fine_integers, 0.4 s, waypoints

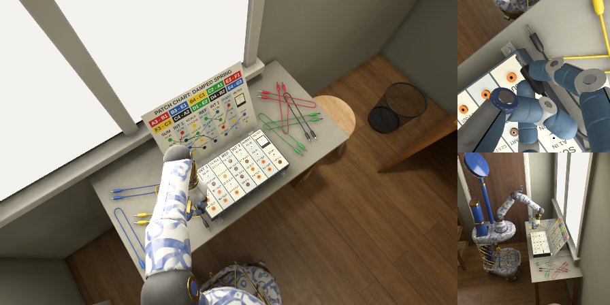R 442 -118 106, -36 7 -93, 86 42 -30, 18, tips 0 28 102, 12 -3 143, -10 -3 142. Base. Camera 264 -94 995, 30 -22 -93, -58 -82 1
44178,-11756,10629,-15182,-23336,2022,1756,0,2821,10229,1162,-277,14336,-960,-340,14162,0,0,0

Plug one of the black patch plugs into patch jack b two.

48782,-18806,15128,-13398,-28264,-7184,1379,0,2824,10198,-678,-463,13373,675,-480,13291,10,1,5
